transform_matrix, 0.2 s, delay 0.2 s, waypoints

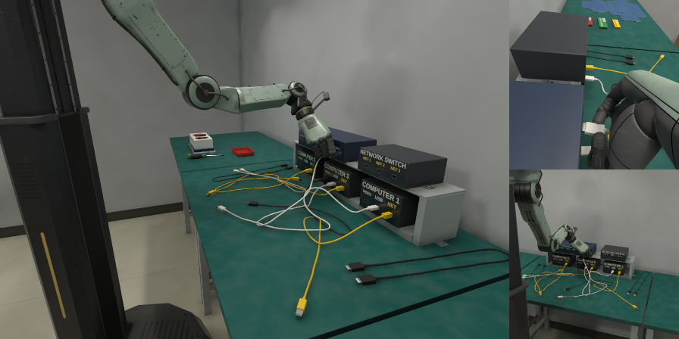R 725 105 947, 45 8 -89, -6 -99 -12, 0, tips 16 45 126, 24 72 130, 8 55 76, -13 52 67. Base. Camera 392 -838 1211, 6 95 -30, 100 -7 -2
matrix: 0.891 -0.057 0.450 0.725 -0.105 -0.991 0.081 0.105 0.441 -0.120 -0.890 0.947; gripper: 0.000; thumb: 0.016 0.045 0.126; index: 0.024 0.072 0.130; middle: 0.008 0.055 0.076; ring: -0.013 0.052 0.067
base: 0.000 0.000 0.000

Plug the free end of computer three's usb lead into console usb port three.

matrix: 0.893 -0.046 0.447 0.738 -0.095 -0.992 0.088 0.112 0.439 -0.122 -0.890 0.950; thumb: 0.024 0.066 0.114; index: 0.029 0.047 0.115; middle: 0.008 0.055 0.075
base: 0.000 0.000 0.001
